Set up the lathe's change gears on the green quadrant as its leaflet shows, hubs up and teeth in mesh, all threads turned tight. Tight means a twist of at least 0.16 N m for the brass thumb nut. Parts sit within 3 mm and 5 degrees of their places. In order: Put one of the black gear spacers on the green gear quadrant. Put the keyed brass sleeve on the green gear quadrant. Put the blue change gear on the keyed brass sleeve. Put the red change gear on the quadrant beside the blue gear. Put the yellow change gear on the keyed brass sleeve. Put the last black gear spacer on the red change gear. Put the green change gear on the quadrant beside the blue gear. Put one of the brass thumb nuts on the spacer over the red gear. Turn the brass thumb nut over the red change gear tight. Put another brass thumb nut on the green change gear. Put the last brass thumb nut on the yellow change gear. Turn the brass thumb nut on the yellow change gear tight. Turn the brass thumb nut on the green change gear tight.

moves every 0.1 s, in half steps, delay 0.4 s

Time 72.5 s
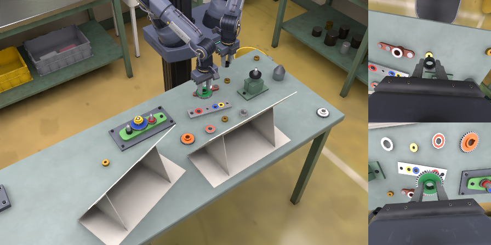C550 R515780531500600500417500444031e457683569 L544788587500600500580500561029e563674637

B508431499
B508431499
L502498504 B508430499
B507431499
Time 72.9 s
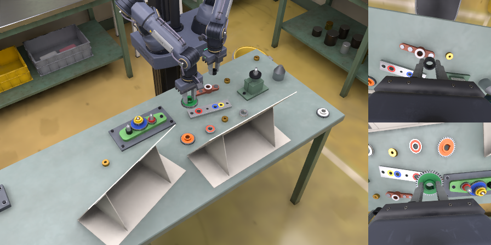C550 R497780516500600500417500444031e437683552 L525788571500600500580500560029e544674621

B507434499
B507438499
B506446499
B505453499
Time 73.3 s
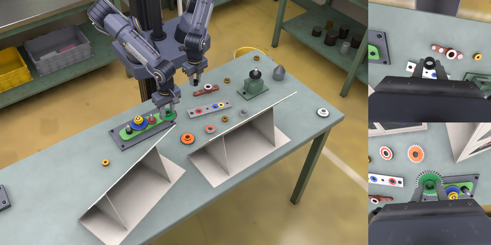C550 R474780496500600500417500444031e415683534 L503788552500600500580500560029e521674602

B505460500
B504470500
B502479500
B501490499
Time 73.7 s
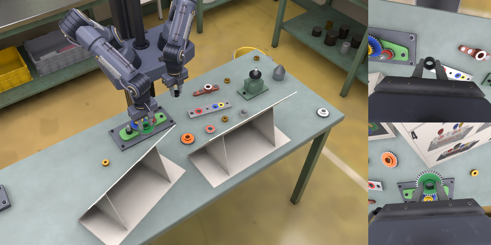C550 R454780480500600500417500444031e396683519 L483788536500600500580500560029e503674586

hold
hold
hold
hold
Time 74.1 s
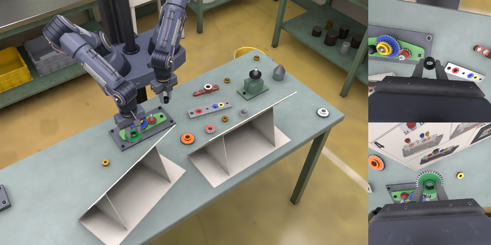C550 R445780473500600500417500444031e389683512 L474788528500600500580500560029e496674580

hold
hold
hold
L492496495
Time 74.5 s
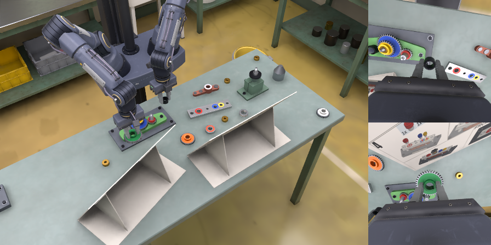C550 R445780473500600500417500444031e389683512 L474788528500600500580500560029e496674580

L481494486
L467494472
L457492463
L454492457
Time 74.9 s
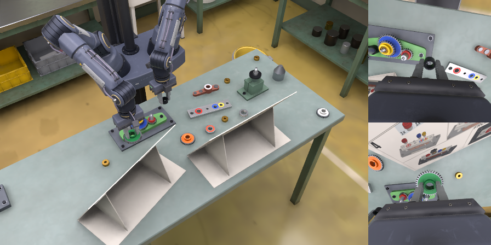C550 R445780473500600500417500445031e389683512 L473788527500600500580500560029e495675580

L454494459
L459500466498500502500
L470504475
L485512488
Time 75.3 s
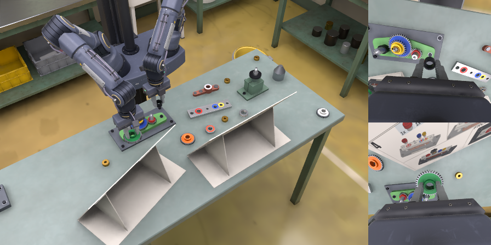C550 R445780472500600500417500445031e389683512 L465786520500600500580500560029e490677575

L496518500
L500514502
L502506502
hold
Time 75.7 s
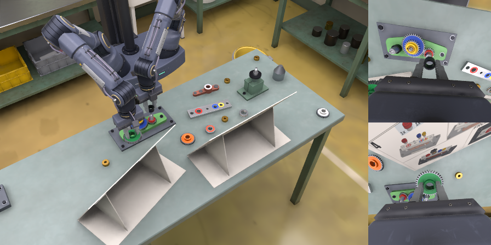C550 R445780473500600500417500445031e389683512 L459788514500600500580500560029e486681570

hold
L500498504
hold
hold
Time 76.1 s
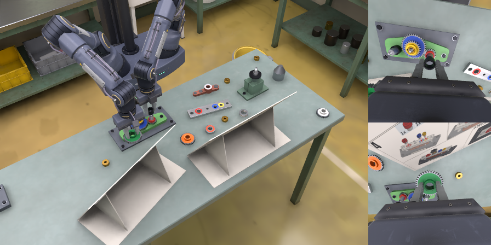C550 R445780473500600500417500445031e389683512 L459790514500600500580501560029e486682569

hold
L502506502
L502514504502500500500
L502518504
L500516502
L500514502
L500512502
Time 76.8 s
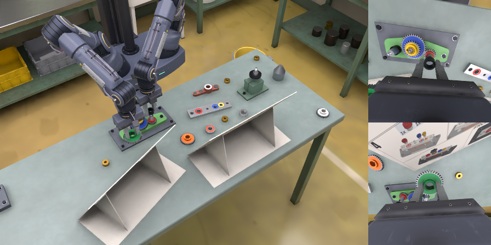C550 R445780473500600500417500445031e389683512 L459792514500600500580500560029e486682568

L502508502
L502508504
L502508504
L500510504
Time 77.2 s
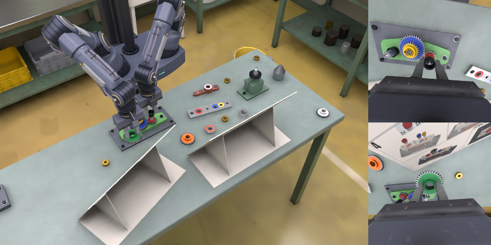C550 R445780473500600500417500445031e389683512 L459795514499600501580500560029e485684566

L500512504
L500514504
L500512504
L500510504
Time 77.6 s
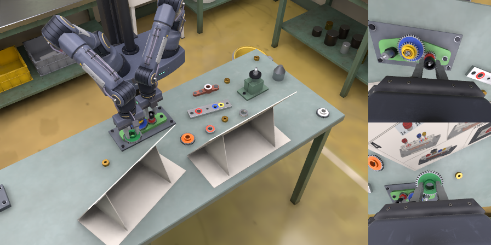C550 R445780472500600500417500445031e389683512 L459797514500600500580500560029e485685566

hold
hold
hold
L500500504500500500516
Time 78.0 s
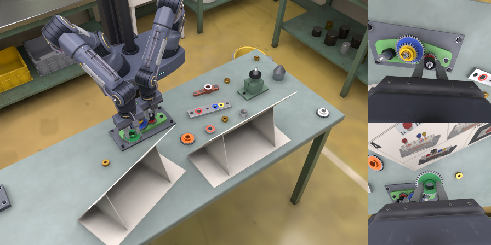C550 R445780472500600500417500445031e389683512 L459800514500600500580500560029e484686564

hold
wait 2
L502498502
hold
L502488502
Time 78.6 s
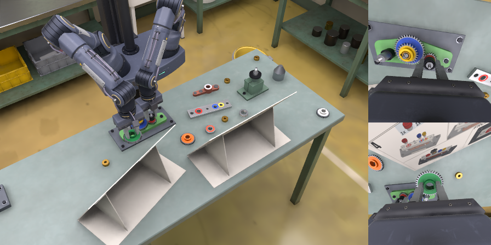C550 R445780473500600500417500445031e389683512 L459800514500600500580500560042e484687564

L500470502
L509450509500498500500
L526436525500494500500
R497498512500494500500 L551444547500488500500
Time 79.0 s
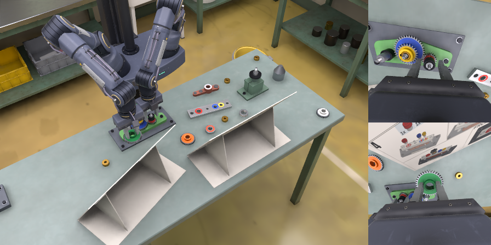C550 R445780472500600500417500445031e389683512 L459800514500600501580500560045e484686564

R491498525500484500500 L579470572500482500500
R483502547500470500500 L598492588500480500500
R475504566498456500500 L603504593500480500500
R468508581500446500500 L603508593500478500500e556476564
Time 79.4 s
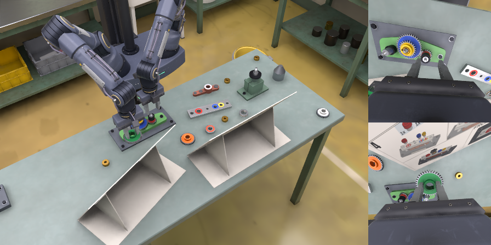C550 R444780473500600500418500443031e389683513 L464789519500600500577500563045e489678573

R467510587500444500500 L601508593500478500500e554480564
R472514578500448502500 L599508591500480498500e548484563
R476516562500456502500 L601510593500480498500e542486563
R484516539502472500500 L601510591502480500503
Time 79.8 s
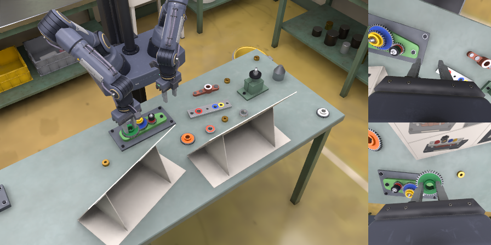C550 R440782485500600500438500422031e384679518 L485789537499600500567501574045e500671587

R492518519 L603510591502478500500
R499516506500496500500 L601510591500480498500
R500510502 L599510593500480498500
L599508593500480500500
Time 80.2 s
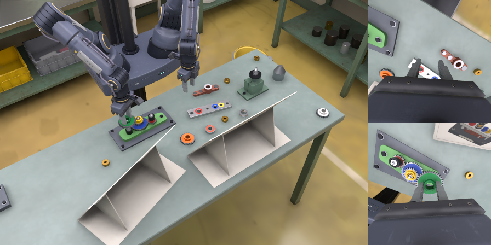C550 R435786498500600500465500406031e380676522 L507791556499600500555501583045e510668601

L603508593500478500500
L601508591500478498500
L603510591502478498500
L601510591502480498500
